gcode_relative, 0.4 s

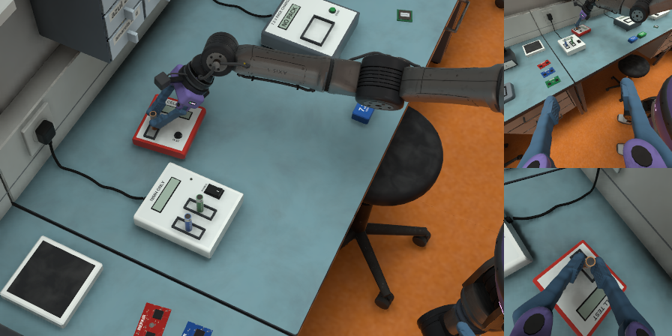R 665 -643 67, 66 -3 -75, -4 -100 1, 12. L 416 66 277, 20 -81 -54, -93 -34 17, 100. Camera 833 337 1374, -20 -51 -84, -95 33 3

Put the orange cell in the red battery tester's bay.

T1 G91 G1 X0.1 Y0.1 Z-0.8 A0.0 B0.0 C0.0 S39.8
